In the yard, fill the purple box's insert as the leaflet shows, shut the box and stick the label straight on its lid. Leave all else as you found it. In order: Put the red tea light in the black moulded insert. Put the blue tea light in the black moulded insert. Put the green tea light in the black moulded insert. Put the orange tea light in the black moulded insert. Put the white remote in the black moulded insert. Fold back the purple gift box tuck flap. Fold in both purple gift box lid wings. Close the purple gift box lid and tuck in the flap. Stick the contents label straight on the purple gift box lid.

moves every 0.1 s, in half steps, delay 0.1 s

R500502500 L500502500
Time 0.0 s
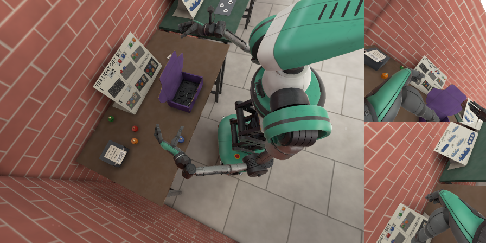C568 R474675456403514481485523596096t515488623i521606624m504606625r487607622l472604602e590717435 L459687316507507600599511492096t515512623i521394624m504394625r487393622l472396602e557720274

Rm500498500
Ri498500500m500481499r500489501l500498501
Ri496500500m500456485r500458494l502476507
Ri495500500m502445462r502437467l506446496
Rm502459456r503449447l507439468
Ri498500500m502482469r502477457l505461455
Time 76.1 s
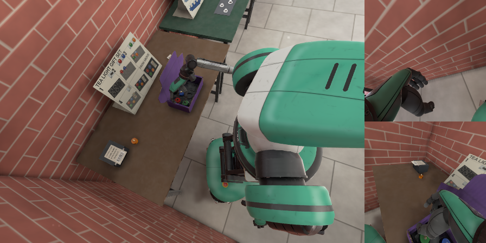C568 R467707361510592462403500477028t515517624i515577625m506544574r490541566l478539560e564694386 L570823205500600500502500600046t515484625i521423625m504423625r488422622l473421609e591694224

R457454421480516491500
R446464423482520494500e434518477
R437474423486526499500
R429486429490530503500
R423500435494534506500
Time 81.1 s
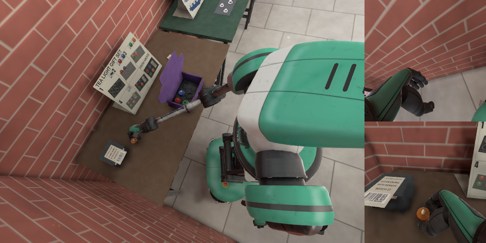C568 R392739316467582453417499556018t515524624i515571625m506544570r490540563l479539556e508692356 L570823205500600500502500600046t515484625i521423625m504423625r488422622l473421609e591694224

R533444496m500500497r500500497l500500498
R552442494499496498500m500500497l500500498
R566440490500492496500m500500497r500501497l500500498
R575438485499488494500e533508543
R579440480498484492500t501512498m500500497r500501498l500501498e529504543
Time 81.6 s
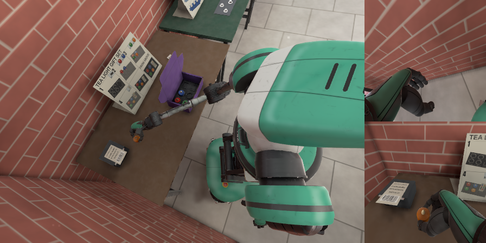C568 R404723314470582451415501553018t515523624i515570625m506544566r490540559l479540553e514695363 L570823205500600500502500600046t515484625i521423625m504423625r488422622l473421609e591694224

R580444477496482493500e527500540
R579446473496478493500
R581448467496476493500i502489498m500501499r500501499l500501499
R582454462496474493500
R582462455495474496500
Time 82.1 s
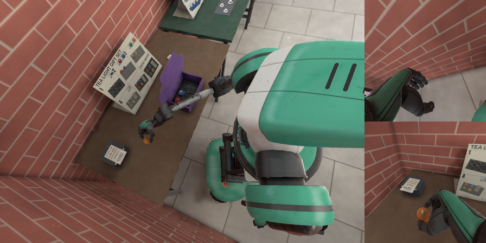C568 R426708307484582445407506537019t515523624i515570625m506544563r490541557l478541551e522696372 L570823205500600500502500600046t515484625i521423625m504423625r488422622l473421609e590694224

R581470449495474499500t500511497r499502499
R581482441495474503500
R578496436496472505500
R571508436499470505500
R560518440501470506500
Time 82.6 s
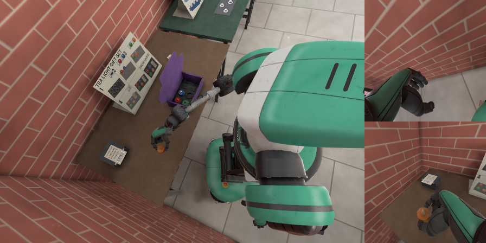C568 R448702292496580440401505514019t514524624i516570625m506545563r490543556l478542551e528698374 L570823205500600500502500600046t515484625i521423625m504423625r488422622l473421609e590694224

R544524452502474508500e506500506
R524526467503480505500
R510520482501488502500
R502510492500494500500
hold
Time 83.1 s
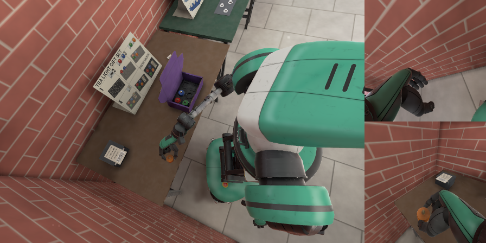C568 R456707283503581441400501497019t514524624i516570625m506545563r490543556l478542551e530698375 L570823205500600500502500600046t515484625i521423625m504423625r488422622l473421609e591694224

R500502500
hold
Rt502511498 E508503
E532510
E566519
E596528
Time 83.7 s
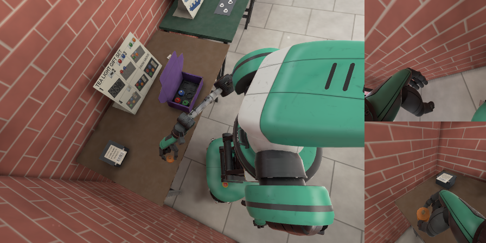C568 R456707282503581441400501496019t515523624i516570625m506545563r490543556l478542551e530698375 L570823205500600500502500600046t515484625i521423625m504423625r488422622l473421609e591694224

E612533
E608532
E584525
hold
hold
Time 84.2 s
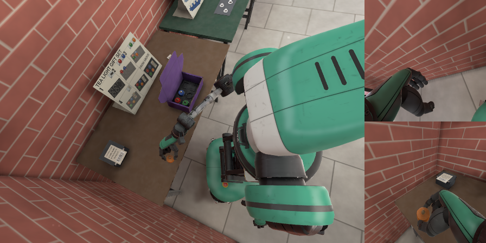C568 R456707282503581441400501496019t515523624i516570625m506545563r490543556l478542551e530698375 L570823205500600500502500600046t515484625i521423625m504423625r488422622l473421609e591694224

hold
hold
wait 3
B500499500
B499496500
B498491499
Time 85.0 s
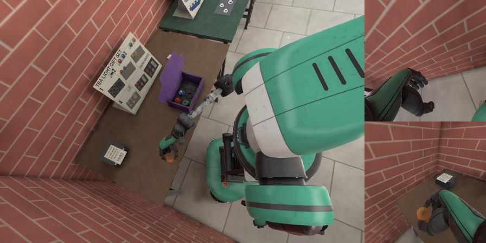C568 R456707282503581441400501496019t515523624i516570625m506545563r490543556l478542551e530698375 L570823205500600500502500600046t515484625i521423625m504423625r488422622l473421609e591694224

B497486499
B496481499
B495476499
B494471498
B493467498
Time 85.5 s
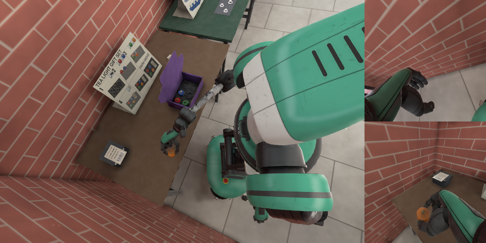C568 R458707291503581441400501496019t515523624i516570625m506545563r490543556l478542551e532698383 L572823213500600500502500600046t515484625i521423625m504423625r488422622l473421609e592694233

B492462498
B491459497
B490456497
B489453497
B489450497
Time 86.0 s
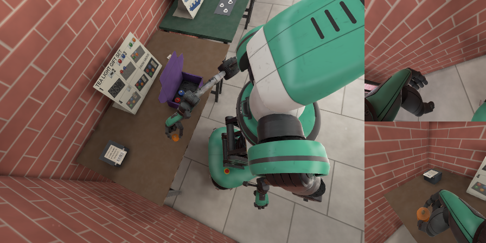C568 R463707312502581441400501497019t515523624i516570625m506545563r490543556l478542551e538698404 L576823233500600500503500600046t515484625i521423625m504423625r488422622l473421609e597694252

B489449497
B489447497
B489447496
B489447496
B488447497
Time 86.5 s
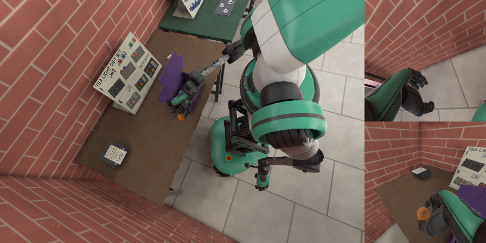C568 R469707341502581441400501498019t515523624i516570625m506545563r490543556l478542551e545698431 L581823261500600500505500600046t515484625i521423625m504423625r488422622l473421609e603694279

B488448497
B489450497
B490452497
B490454497
B491457497
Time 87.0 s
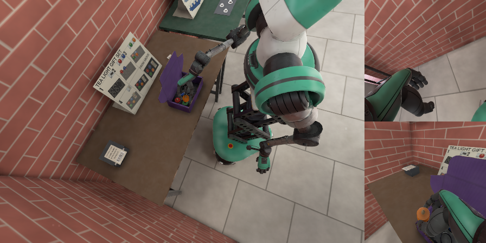C568 R477707369501581441400501499019t515523624i516570625m506545563r490543556l478542551e554698458 L588822287500600500506500600046t515484625i521423625m504423625r488422622l473421609e609694306

B492461498
B492465498
B493469498
B494474498
B496479499
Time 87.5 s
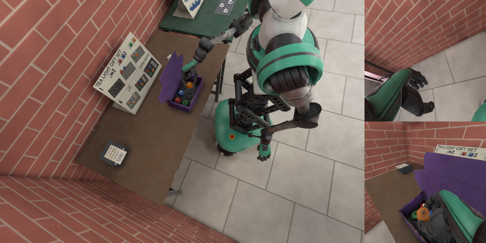C568 R482707390500581441400501500019t515523624i516570625m506545563r490543556l478542551e560698478 L593822307500600500507500600046t515484625i521423625m504423625r488422622l473421609e614694325

B497484499
B498489499
B498494499
hold
hold
